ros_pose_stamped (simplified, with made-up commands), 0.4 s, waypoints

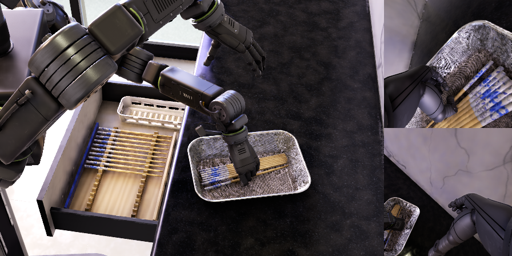R 508 -35 659, -1 0 -100, 98 -17 -1, 81, tips 13 -10 103, 18 89 104, 3 90 105, -11 90 102, -24 88 86. L 566 44 220, 14 17 -98, -29 95 12, 5, tips 15 -27 90, 15 -52 91, 5 -37 62, -9 -33 55, -18 -33 50. Base. Camera 371 -892 1362, 5 70 -71, 100 -6 1
right_pose: {position: {x: 0.5084, y: -0.0346, z: 0.6593}, orientation: {x: -0.766, y: -0.642, z: 0.002, w: 0.002}}
right_gripper: {position: 0.0806}
right_thumb: {thumb_x: 0.0125, thumb_y: -0.0104, thumb_z: 0.1033}
right_index: {index_x: 0.0177, index_y: 0.0890, index_z: 0.1043}
right_middle: {middle_x: 0.0033, middle_y: 0.0896, middle_z: 0.1053}
right_ring: {ring_x: -0.0105, ring_y: 0.0899, ring_z: 0.1022}
right_little: {little_x: -0.0237, little_y: 0.0878, little_z: 0.0858}
left_pose: {position: {x: 0.5661, y: 0.0441, z: 0.2203}, orientation: {x: -0.144, y: 0.984, z: 0.073, w: 0.080}}
left_gripper: {position: 0.0046}
left_thumb: {thumb_x: 0.0149, thumb_y: -0.0269, thumb_z: 0.0901}
left_index: {index_x: 0.0152, index_y: -0.0518, index_z: 0.0914}
left_middle: {middle_x: 0.0051, middle_y: -0.0365, middle_z: 0.0619}
left_ring: {ring_x: -0.0085, ring_y: -0.0333, ring_z: 0.0555}
left_little: {little_x: -0.0181, little_y: -0.0333, little_z: 0.0499}
base: {forward: 0.0000, left: 0.0000, turn_left: 0.000}

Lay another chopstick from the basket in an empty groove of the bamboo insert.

right_pose: {position: {x: 0.5086, y: -0.0348, z: 0.6592}, orientation: {x: -0.766, y: -0.642, z: 0.002, w: 0.002}}
left_pose: {position: {x: 0.5669, y: 0.0407, z: 0.1984}, orientation: {x: -0.141, y: 0.985, z: 0.057, w: 0.076}}
left_thumb: {thumb_x: 0.0149, thumb_y: -0.0270, thumb_z: 0.0901}
left_index: {index_x: 0.0152, index_y: -0.0517, index_z: 0.0914}
left_middle: {middle_x: 0.0047, middle_y: -0.0366, middle_z: 0.0616}
left_little: {little_x: -0.0179, little_y: -0.0333, little_z: 0.0501}
